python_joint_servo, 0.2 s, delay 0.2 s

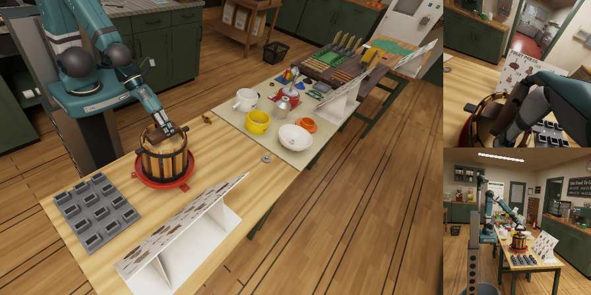R joints -7 -8 142 4 29, 462 79 1063, 10 31 -95, 96 -28 1, 96, tips 15 -21 119, 21 112 121, 5 111 123. Torso joints 649. Base. Camera 969 -293 1585, -39 59 -71, 75 65 13
arm.servo_j([-0.121, -0.141, 2.483, 0.072, 0.513])
arm.gripper.move(0.096)
arm.move_thumb(0.015, -0.021, 0.119)
arm.move_index(0.021, 0.112, 0.121)
arm.move_middle(0.005, 0.111, 0.123)
torso.move(0.649)
base.move(0.000, 0.000, 0.000)

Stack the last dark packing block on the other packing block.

arm.servo_j([-0.136, -0.077, 2.454, 0.085, 0.275])
arm.move_thumb(0.013, -0.013, 0.121)
arm.move_index(0.020, 0.100, 0.125)
arm.move_middle(0.005, 0.104, 0.124)
